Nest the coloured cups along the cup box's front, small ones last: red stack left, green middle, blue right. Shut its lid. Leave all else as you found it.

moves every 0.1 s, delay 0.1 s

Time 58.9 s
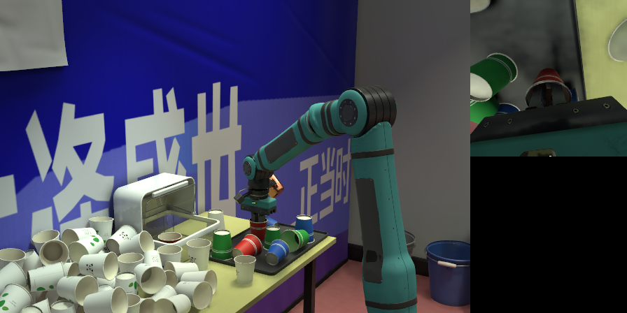C514 R517686742500600500419500559013

hold
R500499499500500500510
hold
hold
hold
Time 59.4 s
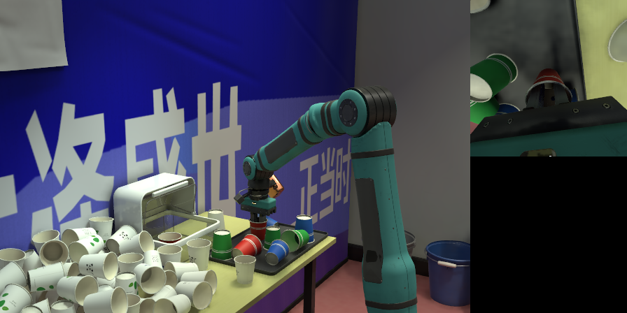C514 R516686742500600500419500559019

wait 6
R501498499500501500506
R501498499499501500500
R501498499498500500500
R501498499496500499500
R501498498494500497500
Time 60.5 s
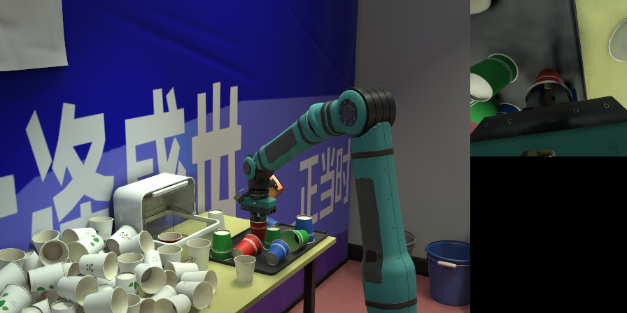C514 R517686742500600498419501559020

R501498498493500496500
R501498497491499495500
R502499497490499495500
R502499497489499495500
